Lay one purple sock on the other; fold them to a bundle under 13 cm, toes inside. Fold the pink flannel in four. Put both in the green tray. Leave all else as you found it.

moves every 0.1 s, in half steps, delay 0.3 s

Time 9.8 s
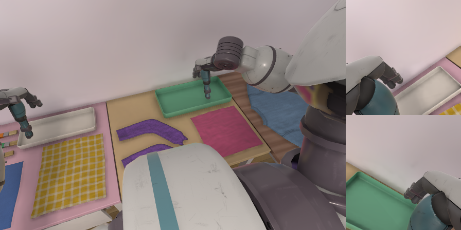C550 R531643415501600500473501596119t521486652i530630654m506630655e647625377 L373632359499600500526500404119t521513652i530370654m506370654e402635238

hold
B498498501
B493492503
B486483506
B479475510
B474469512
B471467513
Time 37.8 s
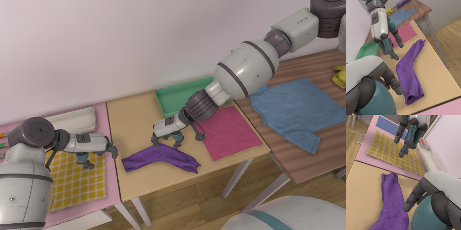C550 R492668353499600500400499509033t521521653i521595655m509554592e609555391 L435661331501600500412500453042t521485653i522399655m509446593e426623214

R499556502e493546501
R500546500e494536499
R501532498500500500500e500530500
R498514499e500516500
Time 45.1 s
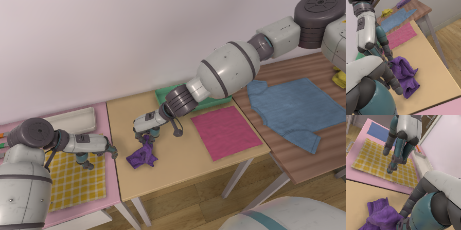C550 R475664355492600501401492509000t521551654i525574655m509556579e604566391 L435661330501600500412501453042t521485653i522399655m509446593e426623214

R567542493504500535500e640636450
R560536494504500530500e623620442
R551536495503500523500e599600442
R538526498503500517500e574572450
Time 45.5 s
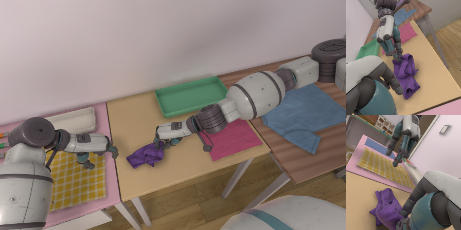C550 R489673353467594503406467509000t521551653i525574655m509556579e635598389 L435661331501600500412501453042t521485653i522399655m509446593e426623214

R520514500502500510500e542538471
R507508499
hold
R500500500
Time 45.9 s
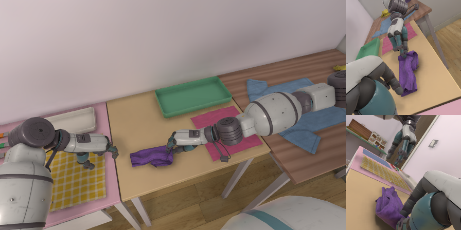C550 R499680353451587505413451507000t521552653i525574655m509556579e657619377 L435661331501600500412500453042t521485653i522399655m509446593e426623214

hold
Ri502484495
Rt501506497i500492497m500499504
Rt501489499i499504499m500500507
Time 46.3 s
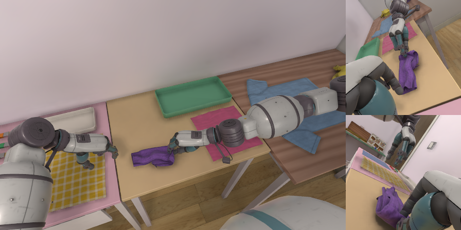C550 R500680353450587505414450508000t521552653i525574655m509556579e657619377 L435661330501600500412500453042t521485653i522399655m509446593e426623214

Rt500479500i498511500m500499509
Rt501479500i499513500
Ri499509500
Ri499503500m500500503
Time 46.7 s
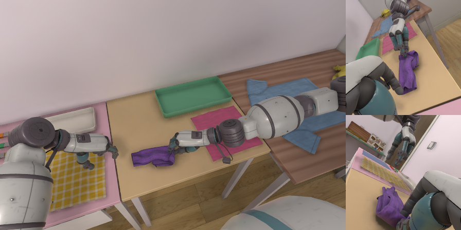C550 R500680353450587505414450508000t521546653i524576654m509555584e657619377 L435661330501600500412500453042t521485653i522399655m509446593e426623214

Rt500494501
Rt500494501i500499500m499500503
Ri500499500m499500503
Rt500494501
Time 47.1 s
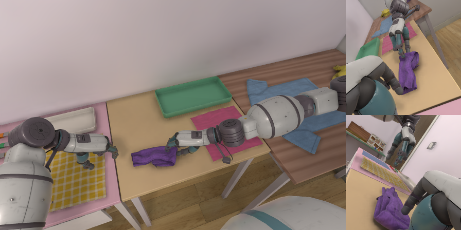C550 R500680353450587505414450507018t522532652i522587655m509554590e657619377 L435661330501600500412500453042t521485653i522399655m509446593e426623214

Rt500493501m500500501
Rt500493502
R504498500t500490502i500502500 L504500502
R516478499t499485501i499506500 L514502504
R531456499498502499500t500481500i499509500 L527502508
R547438504495512496500t500486499i499511500 L542502510
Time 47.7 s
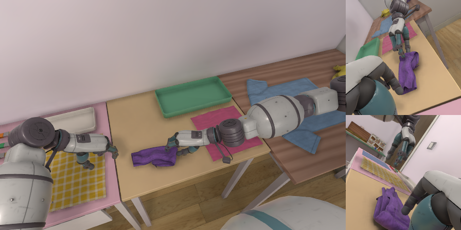C550 R500680353450587505414450507018t522531653i522587655m508554593e657619377 L435661330501600500412500453042t521485653i522399655m509446593e426623214

R562436513493524490500i499511500e549448507 L548502511
R575452523491530487500t500499500e557452500 L550504512500502500500
R582472538489532486500i500504500e563460492 L549504514
R585490546489534486500e564468485 L551504514
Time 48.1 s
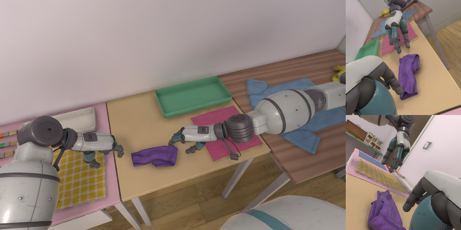C550 R509669353454588507413453516045t521512653i521599655m508554593e665611378 L443662332501600499412500453042t521485653i522399655m509446593e427625215

R585500550490534484500 L551504513
R585504550490534484500 L550502512
R585504550490534484500e556472479 L550502512
R585504550490534484500e553468480 L549504514
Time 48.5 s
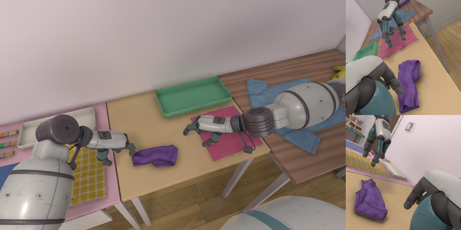C550 R524665361462592509415462536046t521512653i521603655m508554593e675606377 L451662335500600500411500454042t521485653i522399655m509446593e427627217

R584502552491532485500e549466480 L551504514
R584504552490532484500e544470481 L549506514500502500500
R584504552490534484500e543470482 L549504514
R584504552490534484500e540472481 L550504512
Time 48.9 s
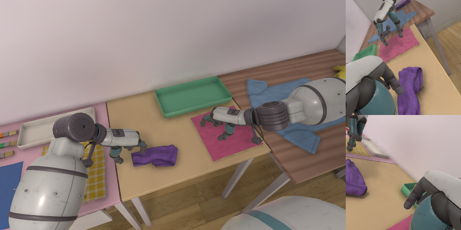C550 R544666372476597509424475560046t521512653i521603655m508554593e690598371 L463663337500600500411500454042t521485653i522399655m509446593e429631221

R584502552491534485500e538472480 L550504512
R581502553491532485500e533472482 L550502512
R579504549491530485500 L547504513
R570504545491528487500 L542504510500500500500
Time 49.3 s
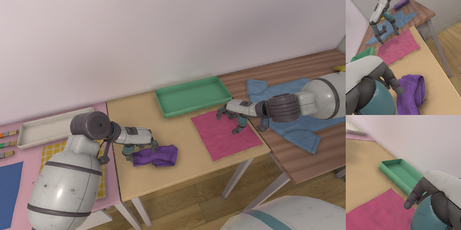C550 R560667381486599507437486576046t521513653i521603655m508554593e697594368 L472664340500600499411500454042t521485653i522399655m509446593e431634224

R559502538492524488500 L535502510
R549502531495518491500 L530502507
R539502525497514492500 L522502506
R522500514e505488498 L512502503
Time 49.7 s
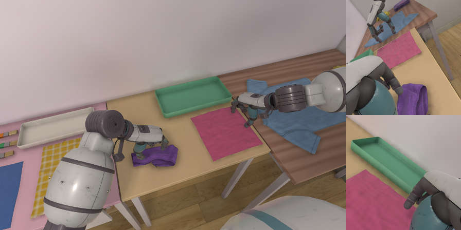C550 R577668391496600501455497589046t521513653i521603655m508554593e705588363 L482664342500600500411500454042t521485653i522399655m509446593e433639229

R506500505
L500500500
hold
L500502500500502500500
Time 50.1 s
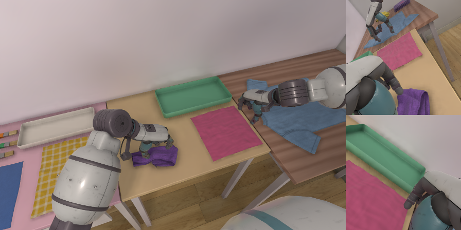C550 R583668394499600500460500592046t521513653i521603655m508554593e707586362 L485665343500600500411500454042t521485653i522399655m509446593e434640230

L497510505500510500500
L494522513500520500500
R500500500 L491532520500528500500
L488536521500530500500
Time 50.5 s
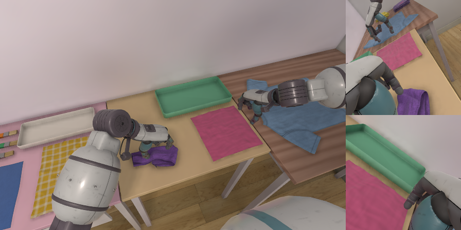C550 R582668394500600500460500592046t521513653i521603655m508554593e706587362 L484665343500600500411500455042t521485653i522399655m509446593e434640230

L489536519500530500500
L492534514500526500500
L495534511500518500500
L497534507502512501500
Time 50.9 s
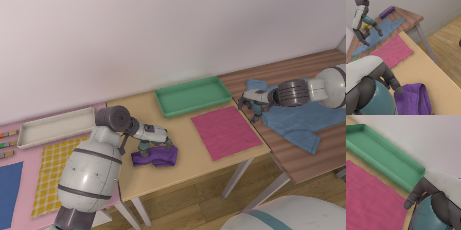C550 R582668394500600500460500592046t521513653i521603655m508554593e706587362 L482672347500600500403500476042t521485653i522399655m509446593e435642239

L498532504
L499526502
L500516500
hold
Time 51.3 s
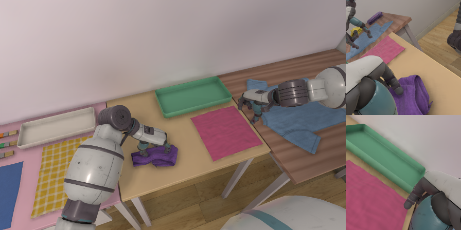C550 R582668394500600500460500592046t521513653i521603655m508554593e706587362 L481679349500600500401500486042t521485653i522399655m509446593e437644242

hold
hold
L500502500
L500506500
L500508500i500499500
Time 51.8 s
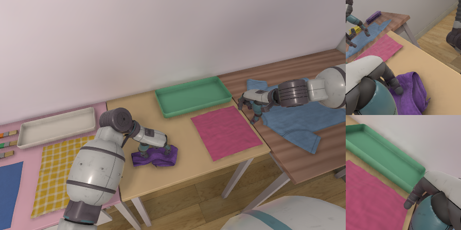C550 R583668394500600500460500592046t521513653i521603655m508554593e706587362 L481681349500600501401500485042t521485653i522399655m509446593e438644241

L500508500
L500508500
hold
hold
Lt500498500i500502500
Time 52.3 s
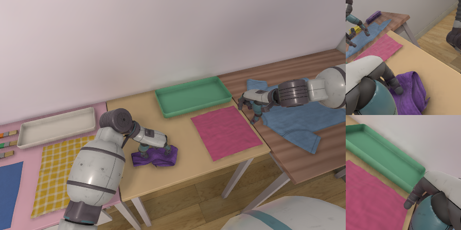C550 R583668394500600500460500592046t521513653i521603655m508554593e706587362 L481682349500600501401501485043t521485653i522399655m509446593e438644241

Lt500495500i500505500
hold
Lt500495500i500505500
Lt500496500i500505500
L498508499t500496500i500505500
Lt500496500i500505500
